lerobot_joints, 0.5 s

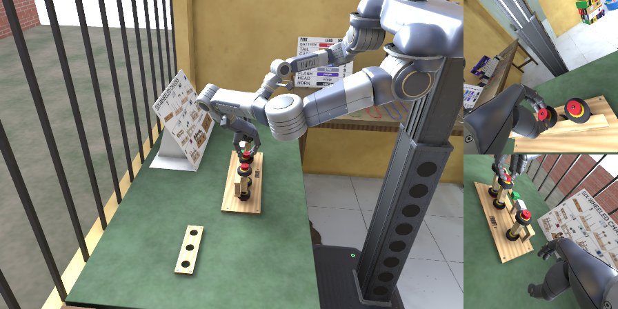R joints 83 61 -106 103 65 -46 -12, 442 -251 123, 0 0 -100, 82 58 0, 60, tips 15 9 124, 24 84 125, 6 84 126, -10 41 66, -21 39 59. L joints 8 71 -85 45 105 -102 -124, 466 48 151, -2 -1 -100, 95 31 -3, 19, tips 15 -30 124, 24 -64 125, 7 -63 125, -10 -43 56, -22 -42 51. Torso joints 680. Base. Camera 423 1048 776, 8 -84 -53, -99 -10 1
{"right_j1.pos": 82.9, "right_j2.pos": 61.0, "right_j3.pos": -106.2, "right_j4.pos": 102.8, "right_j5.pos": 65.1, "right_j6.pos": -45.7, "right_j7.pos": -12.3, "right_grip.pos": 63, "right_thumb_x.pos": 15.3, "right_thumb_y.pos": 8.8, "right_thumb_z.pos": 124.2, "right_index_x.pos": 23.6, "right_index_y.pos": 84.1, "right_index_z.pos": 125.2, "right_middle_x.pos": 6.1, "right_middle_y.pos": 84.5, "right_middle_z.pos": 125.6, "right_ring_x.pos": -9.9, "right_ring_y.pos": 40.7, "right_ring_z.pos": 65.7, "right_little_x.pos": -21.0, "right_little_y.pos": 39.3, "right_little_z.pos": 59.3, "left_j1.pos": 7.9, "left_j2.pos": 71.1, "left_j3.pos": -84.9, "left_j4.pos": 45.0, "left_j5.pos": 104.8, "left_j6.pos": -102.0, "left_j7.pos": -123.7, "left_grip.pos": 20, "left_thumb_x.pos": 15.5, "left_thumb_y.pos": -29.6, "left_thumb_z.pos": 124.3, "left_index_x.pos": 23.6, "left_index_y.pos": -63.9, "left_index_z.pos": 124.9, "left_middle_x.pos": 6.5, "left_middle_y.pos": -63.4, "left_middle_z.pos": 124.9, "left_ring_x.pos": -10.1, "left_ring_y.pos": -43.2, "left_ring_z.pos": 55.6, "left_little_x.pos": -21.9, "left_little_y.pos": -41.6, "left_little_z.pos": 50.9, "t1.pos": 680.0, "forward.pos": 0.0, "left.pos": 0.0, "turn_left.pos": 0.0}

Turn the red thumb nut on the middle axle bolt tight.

{"right_j1.pos": 82.9, "right_j2.pos": 61.0, "right_j3.pos": -106.3, "right_j4.pos": 102.9, "right_j5.pos": 65.0, "right_j6.pos": -45.8, "right_j7.pos": -12.2, "right_grip.pos": 63, "right_thumb_x.pos": 15.5, "right_thumb_y.pos": 9.0, "right_thumb_z.pos": 124.2, "right_index_x.pos": 23.5, "right_index_y.pos": 84.0, "right_index_z.pos": 125.1, "right_middle_x.pos": 6.1, "right_middle_y.pos": 84.4, "right_middle_z.pos": 125.6, "right_ring_x.pos": -9.9, "right_ring_y.pos": 40.8, "right_ring_z.pos": 65.9, "right_little_x.pos": -21.4, "right_little_y.pos": 39.3, "right_little_z.pos": 58.6, "left_j1.pos": 12.1, "left_j2.pos": 69.5, "left_j3.pos": -83.2, "left_j4.pos": 49.7, "left_j5.pos": 104.8, "left_j6.pos": -97.9, "left_j7.pos": -114.1, "left_grip.pos": 25, "left_thumb_x.pos": 15.4, "left_thumb_y.pos": -26.5, "left_thumb_z.pos": 124.2, "left_index_x.pos": 23.8, "left_index_y.pos": -66.8, "left_index_z.pos": 125.0, "left_middle_x.pos": 6.5, "left_middle_y.pos": -66.3, "left_middle_z.pos": 125.0, "left_ring_x.pos": -10.2, "left_ring_y.pos": -43.5, "left_ring_z.pos": 55.4, "left_little_x.pos": -21.3, "left_little_y.pos": -41.1, "left_little_z.pos": 51.8, "t1.pos": 680.1, "forward.pos": -0.1, "left.pos": 0.0, "turn_left.pos": 0.0}
